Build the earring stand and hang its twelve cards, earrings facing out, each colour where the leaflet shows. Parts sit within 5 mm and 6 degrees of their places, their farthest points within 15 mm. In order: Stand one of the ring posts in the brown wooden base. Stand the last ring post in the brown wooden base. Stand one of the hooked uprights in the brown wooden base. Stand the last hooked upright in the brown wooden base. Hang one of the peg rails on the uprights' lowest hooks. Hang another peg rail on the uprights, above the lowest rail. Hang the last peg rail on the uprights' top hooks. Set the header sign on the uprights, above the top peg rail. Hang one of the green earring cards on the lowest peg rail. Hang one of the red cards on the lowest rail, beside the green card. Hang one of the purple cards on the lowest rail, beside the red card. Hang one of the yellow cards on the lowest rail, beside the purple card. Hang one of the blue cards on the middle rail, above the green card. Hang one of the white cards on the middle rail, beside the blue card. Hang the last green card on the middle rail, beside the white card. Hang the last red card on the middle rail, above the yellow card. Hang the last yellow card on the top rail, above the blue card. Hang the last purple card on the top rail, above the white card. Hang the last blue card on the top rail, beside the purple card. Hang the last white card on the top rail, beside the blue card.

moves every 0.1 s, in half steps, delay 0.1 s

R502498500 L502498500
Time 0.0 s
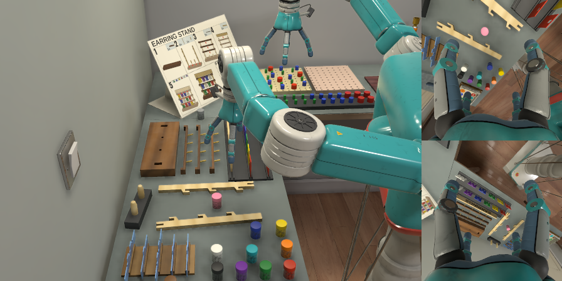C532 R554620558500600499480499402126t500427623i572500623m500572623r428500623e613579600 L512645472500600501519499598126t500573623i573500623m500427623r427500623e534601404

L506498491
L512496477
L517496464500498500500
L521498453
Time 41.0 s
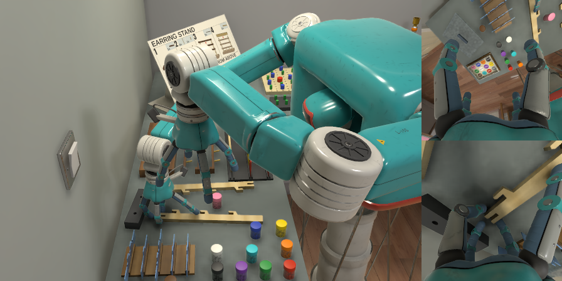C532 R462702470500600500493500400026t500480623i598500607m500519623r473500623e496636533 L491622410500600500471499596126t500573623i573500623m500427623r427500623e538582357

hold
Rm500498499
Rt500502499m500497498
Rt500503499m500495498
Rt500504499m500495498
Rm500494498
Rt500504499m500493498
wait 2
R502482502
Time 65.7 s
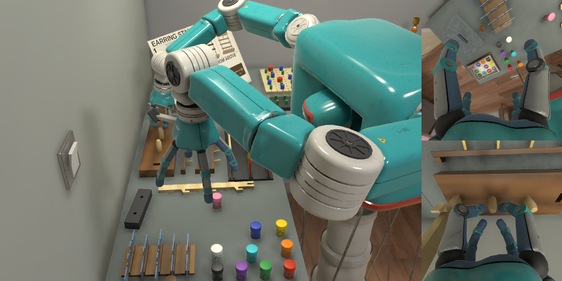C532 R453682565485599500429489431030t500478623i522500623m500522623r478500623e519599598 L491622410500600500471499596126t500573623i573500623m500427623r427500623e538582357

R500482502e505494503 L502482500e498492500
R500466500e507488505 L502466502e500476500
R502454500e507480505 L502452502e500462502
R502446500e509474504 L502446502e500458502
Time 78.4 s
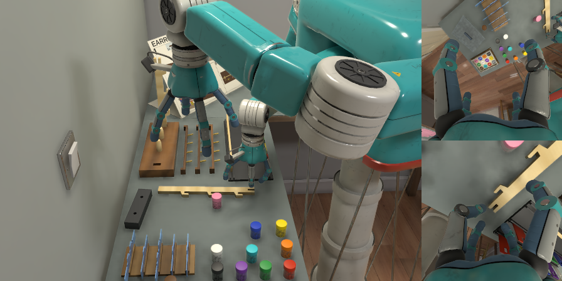C532 R526690494500600500511500599043t500478623i575500618m500535623r474500623e553649559 L491597410500600500471500596126t500573623i573500623m500427623r427500623e538559357

Ri507500497
Ri506500498
Ri505500498
Ri505500498
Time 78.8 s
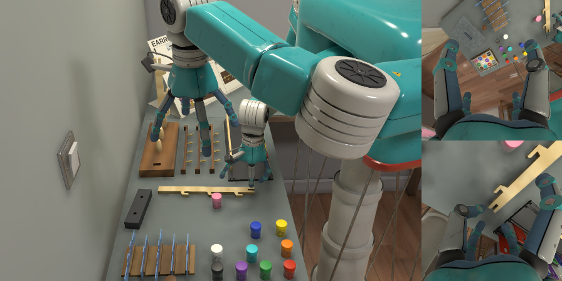C532 R526690494500600500511500599043t500478623i587500613m500535623r474500623e553649559 L491597410500600500471500596126t500573623i573500623m500427623r427500623e538559357

hold
Ri505500497
Ri505500497
Ri505500497
Ri505500497
Ri504500497
hold
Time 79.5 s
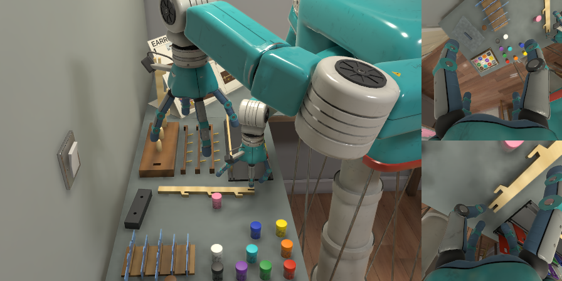C532 R526690494500600500511500599043t500478623i597500608m500535623r474500623e553649559 L491597410500600500471500596126t500573623i573500623m500427623r427500623e538559357

hold
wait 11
R498514500500498502500e515506495
R494532499e530510487
R496540499e536510484
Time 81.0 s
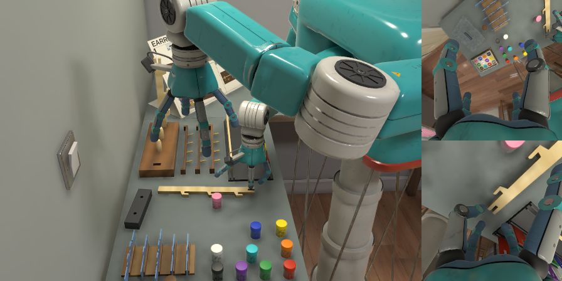C532 R525693494500600500510500599043t500478623i598500606m500535623r474500623e555650559 L491597410500600500471500596126t500573623i573500623m500427623r427500623e538559357

R496538501e534508485
R498532500
R500522500
R502512500
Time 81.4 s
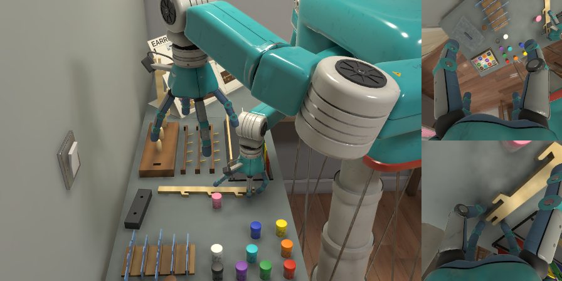C532 R524701494500600500510500599043t500478623i598500606m500535623r474500623e561651556 L491597410500600500471500596126t500573623i573500623m500427623r427500623e538559357

hold
hold
Rm500491500
Rm500494502
hold
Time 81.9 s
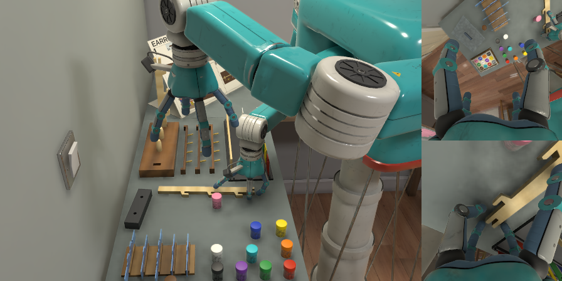C532 R525702494500600500510500599040t500478623i598500606m500532623r474500623e561651556 L491597410500600500471500596126t500573623i573500623m500427623r427500623e538559357

hold
hold
Rm500498500
hold
hold
R500500500
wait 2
Rt500505500m500490499
Rm500491500
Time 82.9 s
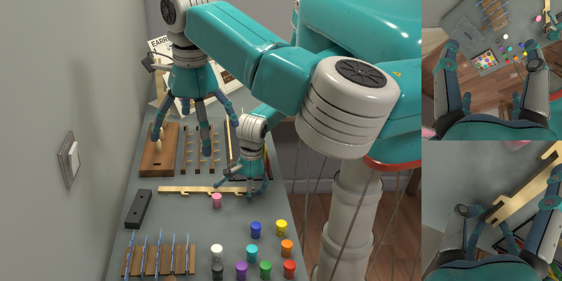C532 R525701494500600500510500599038t500478623i598500606m500530625r474500623e561651556 L491597410500600500471500596126t500573623i573500623m500427623r427500623e538559357

hold
Rm500495500
hold
Rm500497499
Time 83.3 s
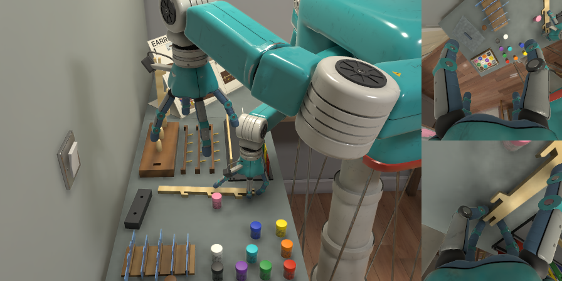C532 R525701494500600500510500599025t500483623i598500606m500522625r474500623e561651556 L491597410500600500471500596126t500573623i573500623m500427623r427500623e538559357

Rm500496499
Rm500495499
Rm500495499
Rm500494499
Rm500494499
Rm500494499
